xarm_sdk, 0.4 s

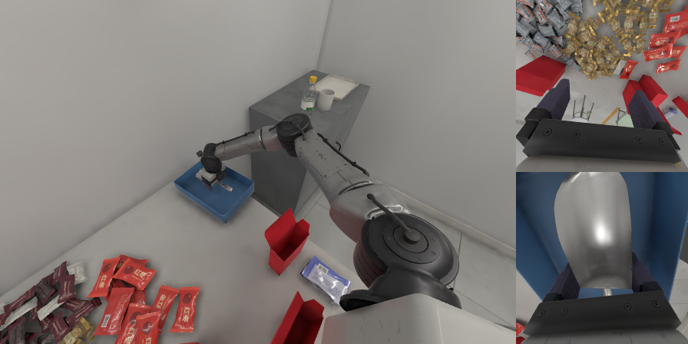R 581 -472 65, 15 -3 -99, -21 -98 0, 72. L 459 330 362, 0 0 -100, 0 -100 0, 94. Base. Head -66 49. Camera 192 -71 724, 27 -60 -75, -91 -40 0
right.set_servo_cartesian([581.0, -472.0, 65.1, -179.9, -8.8, -12.3])
right.set_gripper_position(653)
left.set_servo_cartesian([459.5, 329.6, 361.5, -180.0, 0.0, 0.0])
left.set_gripper_position(850)
base.move(0.0, 0.0, 0.0)
head.move(-66.2, 48.7)

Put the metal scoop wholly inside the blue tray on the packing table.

right.set_servo_cartesian([581.0, -471.8, 25.7, -180.0, -8.8, -12.3])
right.set_gripper_position(563)
left.set_servo_cartesian([459.5, 329.4, 361.6, -180.0, 0.0, 0.0])
base.move(0.1, 0.2, 0.0)
